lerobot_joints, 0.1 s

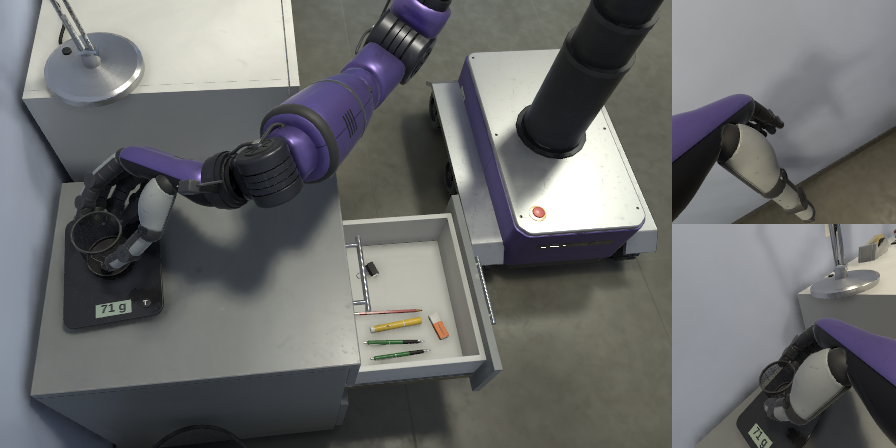R joints 12 20 37 90 -42 -80 128, 492 -1115 697, 39 -68 -62, -87 -50 0, 76, tips 27 28 218, 37 131 220, 7 131 220, -22 124 213, -48 128 191. L joints 87 15 -76 103 47 -98 79, 764 -26 954, 0 0 -100, -100 0 0, 168, tips 26 19 216, 37 -182 218, 7 -183 219, -22 -184 213, -49 -181 180. Torso joints 378. Camera 997 -813 1578, -49 10 -87, 11 99 5
{"right_j1.pos": 11.9, "right_j2.pos": 20.4, "right_j3.pos": 37.0, "right_j4.pos": 89.9, "right_j5.pos": -42.2, "right_j6.pos": -79.9, "right_j7.pos": 128.4, "right_grip.pos": 45, "right_thumb_x.pos": 26.6, "right_thumb_y.pos": 28.3, "right_thumb_z.pos": 217.7, "right_index_x.pos": 36.5, "right_index_y.pos": 130.9, "right_index_z.pos": 219.7, "right_middle_x.pos": 7.3, "right_middle_y.pos": 130.7, "right_middle_z.pos": 219.6, "right_ring_x.pos": -21.6, "right_ring_y.pos": 124.1, "right_ring_z.pos": 212.8, "right_little_x.pos": -47.9, "right_little_y.pos": 128.1, "right_little_z.pos": 191.1, "left_j1.pos": 87.1, "left_j2.pos": 14.7, "left_j3.pos": -75.8, "left_j4.pos": 102.5, "left_j5.pos": 47.0, "left_j6.pos": -98.5, "left_j7.pos": 78.9, "left_grip.pos": 100, "left_thumb_x.pos": 26.4, "left_thumb_y.pos": 18.6, "left_thumb_z.pos": 216.2, "left_index_x.pos": 36.8, "left_index_y.pos": -182.5, "left_index_z.pos": 218.3, "left_middle_x.pos": 7.0, "left_middle_y.pos": -183.1, "left_middle_z.pos": 219.2, "left_ring_x.pos": -21.9, "left_ring_y.pos": -184.0, "left_ring_z.pos": 212.8, "left_little_x.pos": -49.0, "left_little_y.pos": -180.9, "left_little_z.pos": 180.0, "t1.pos": 378.3}

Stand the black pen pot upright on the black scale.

{"right_j1.pos": 11.9, "right_j2.pos": 20.4, "right_j3.pos": 37.1, "right_j4.pos": 90.7, "right_j5.pos": -42.2, "right_j6.pos": -80.4, "right_j7.pos": 127.8, "right_grip.pos": 49, "right_thumb_x.pos": 26.6, "right_thumb_y.pos": 24.3, "right_thumb_z.pos": 217.7, "right_index_x.pos": 36.5, "right_index_y.pos": 134.9, "right_index_z.pos": 219.7, "right_middle_x.pos": 7.3, "right_middle_y.pos": 134.7, "right_middle_z.pos": 219.6, "right_ring_x.pos": -21.5, "right_ring_y.pos": 129.1, "right_ring_z.pos": 212.8, "right_little_x.pos": -47.9, "right_little_y.pos": 133.1, "right_little_z.pos": 191.1, "left_j1.pos": 87.1, "left_j2.pos": 14.7, "left_j3.pos": -75.8, "left_j4.pos": 102.5, "left_j5.pos": 47.0, "left_j6.pos": -98.4, "left_j7.pos": 78.9, "left_grip.pos": 100, "left_thumb_x.pos": 26.4, "left_thumb_y.pos": 18.6, "left_thumb_z.pos": 216.2, "left_index_x.pos": 36.8, "left_index_y.pos": -182.5, "left_index_z.pos": 218.3, "left_middle_x.pos": 7.0, "left_middle_y.pos": -183.1, "left_middle_z.pos": 219.2, "left_ring_x.pos": -21.9, "left_ring_y.pos": -184.0, "left_ring_z.pos": 212.8, "left_little_x.pos": -49.0, "left_little_y.pos": -180.9, "left_little_z.pos": 180.0, "t1.pos": 378.4}
